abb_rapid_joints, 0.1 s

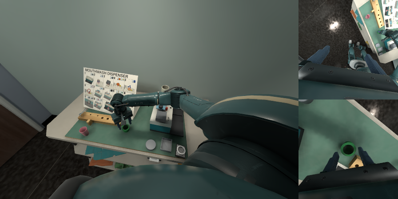R joints 60 28 -78 83 -116 84 54, 488 -130 70, 0 0 -100, 2 100 0, 61. L joints -16 146 43 76 142 -110 26, 392 278 620, 0 0 -100, 0 -100 0, 110. Torso joints 484. Base. Head -35 42. Camera 98 -48 618, 61 -43 -67, -57 -82 0
T_ROB_R: MoveAbsJ [59.5,28.0,-77.7,82.7,-116.0,84.1,54.1], vmax, fine, tool0;
T_ROB_R: g_MoveTo 60.7;
T_ROB_L: MoveAbsJ [-16.4,146.5,42.9,75.8,141.8,-110.2,26.2], vmax, fine, tool0;
T_ROB_L: g_MoveTo 110.0;
Set_torso [483.6];
Set_base [0.0,0.0,0.0];
Set_head [-35.0,42.0];

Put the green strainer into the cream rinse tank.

T_ROB_R: MoveAbsJ [58.7,27.7,-78.0,81.6,-116.6,82.8,53.4], vmax, fine, tool0;
Set_base [0.1,0.1,0.0];
Set_head [-34.9,42.0];
